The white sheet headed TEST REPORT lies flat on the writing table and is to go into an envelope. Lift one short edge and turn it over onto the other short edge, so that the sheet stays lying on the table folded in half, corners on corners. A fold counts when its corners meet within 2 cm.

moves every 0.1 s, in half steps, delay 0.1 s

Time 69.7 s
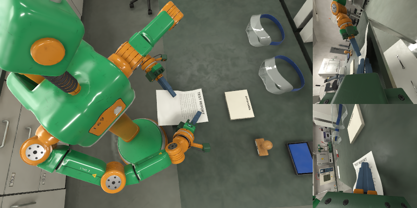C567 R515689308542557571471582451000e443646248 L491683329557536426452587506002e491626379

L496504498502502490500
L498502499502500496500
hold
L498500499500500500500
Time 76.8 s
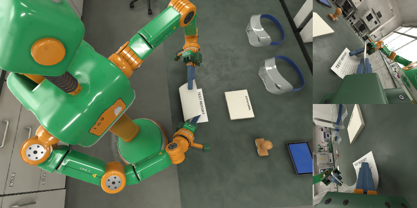C567 R515689308542557571471583452000e443647248 L508670329491516402449414490002e501614371

L515514500501496538500
L515514500501496538500
L515514500503496538500
L514512502505496537500
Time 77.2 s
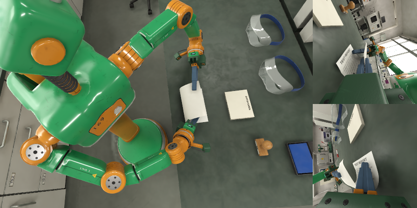C567 R515689308542557571471583452000e443647248 L511673329490515402475404488002e499619373

L513512501505496537500
L511512500503496532500
L509510500503496523500
L504506500501498513500
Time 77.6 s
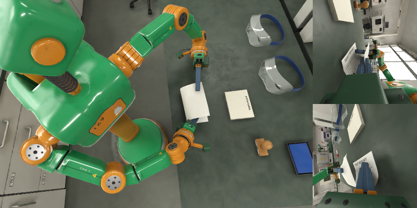C567 R515689308542556571471583452000e443647248 L514676330489515402500401485002e496624376

L500502500500498504500
hold
hold
hold
